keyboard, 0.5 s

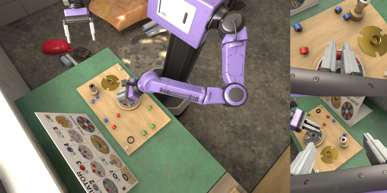R -247 646 602, 15 59 -79, -98 0 -19, 94. L -88 847 430, -71 71 4, 4 -1 100, 15. Base. Camera 1714, 4 89 45, 100 -5 0

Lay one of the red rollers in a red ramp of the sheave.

L> d45 f13 w13 q9 l3 x2
